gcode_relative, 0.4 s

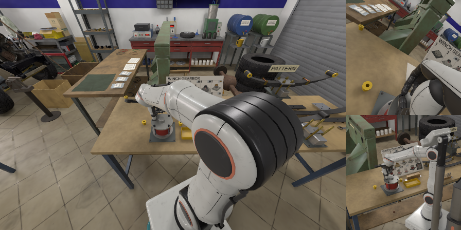R 571 -20 109, 1 0 -100, 82 -57 1, 0, tips 24 50 154, 26 80 157, 9 62 105, -14 57 93, -30 55 84. Base. Camera 16 121 650, 66 -31 -69, -42 -91 0

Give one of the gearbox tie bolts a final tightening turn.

G91 G1 X-0.7 Y0.4 Z-0.1 A0.0 B0.0 C-5.0 S0.0
M100 (thumb) 1.0 11.8 -5.6
M100 (index) 2.6 -12.2 -6.1
M100 (middle) 0.2 0.0 -6.8
M100 (ring) 0.1 0.0 -5.2
M100 (little) 0.7 1.7 -6.1
